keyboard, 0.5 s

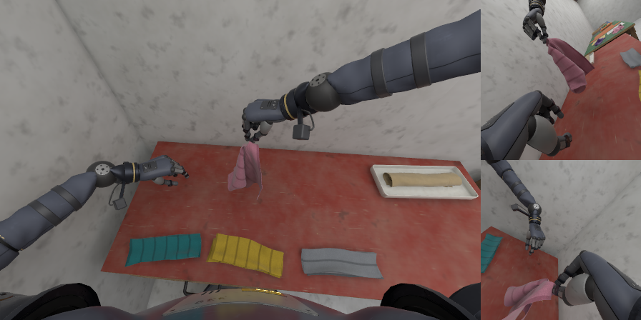R 27 400 363, -19 98 7, -92 -21 33, 0, tips 16 38 125, 17 52 126, 6 45 63, -10 43 56, -22 42 51. L -208 584 336, 38 91 17, -82 42 -38, 18, tips 15 -24 124, 15 -70 126, 7 -44 74, -10 -40 66, -21 -39 59. Base. Head 0 54. Camera 1595, 0 81 58, 100 0 0

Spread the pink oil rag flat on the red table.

R> d6 w1 e6 L> d7 r1 w1 k2 q3 l1 z11 thumb 0 8 0 index 0 -6 -1
